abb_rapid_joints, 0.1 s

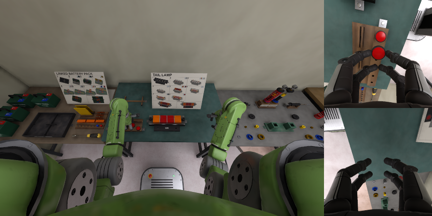R joints 25 -7 25 101 125 142 103, 433 -364 125, 14 -7 -99, 99 -5 14, 28, tips 18 -22 146, 18 21 146, -18 22 147, -18 -22 146. L joints 5 -34 80 49 38 -115 41, 438 230 78, 0 0 -100, -99 -14 0, 29, tips 18 23 146, 18 -22 146, -18 -7 141, -18 9 141. Torso joints 838. Base. Head 0 57. Camera 102 0 822, 54 0 -84, 0 -100 0
T_ROB_R: MoveAbsJ [25.3,-7.1,25.1,100.7,124.7,141.8,102.5], vmax, fine, tool0;
T_ROB_R: g_MoveTo 27.6;
T_ROB_R: Set_thumb [18.1,-22.1,146.2];
T_ROB_R: Set_index [18.4,21.5,146.5];
T_ROB_R: Set_middle [-18.4,22.2,146.6];
T_ROB_R: Set_ring [-18.4,-22.1,146.3];
T_ROB_L: MoveAbsJ [5.1,-34.3,79.7,48.8,38.2,-115.5,41.5], vmax, fine, tool0;
T_ROB_L: g_MoveTo 28.8;
T_ROB_L: Set_thumb [18.1,23.1,146.0];
T_ROB_L: Set_index [18.4,-21.8,146.2];
T_ROB_L: Set_middle [-18.4,-7.3,141.4];
T_ROB_L: Set_ring [-18.4,8.6,141.4];
Set_torso [838.3];
Set_base [0.0,0.0,0.0];
Set_head [-0.1,56.9];

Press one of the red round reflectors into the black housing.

T_ROB_R: MoveAbsJ [25.3,-7.0,25.0,100.6,124.9,141.6,102.7], vmax, fine, tool0;
T_ROB_R: g_MoveTo 27.8;
T_ROB_R: Set_thumb [18.0,-22.3,146.2];
T_ROB_R: Set_index [18.4,21.7,146.4];
T_ROB_R: Set_middle [-18.4,21.4,146.4];
T_ROB_R: Set_ring [-18.4,-21.8,146.3];
T_ROB_L: MoveAbsJ [-2.9,-36.3,85.3,46.4,39.7,-118.2,63.9], vmax, fine, tool0;
T_ROB_L: g_MoveTo 13.9;
T_ROB_L: Set_thumb [18.1,12.1,142.4];
T_ROB_L: Set_index [18.4,-6.9,140.7];
T_ROB_L: Set_middle [-18.4,-6.6,141.1];
T_ROB_L: Set_ring [-18.4,8.9,141.7];
Set_base [0.0,-0.1,0.0];
Set_head [0.0,56.8];
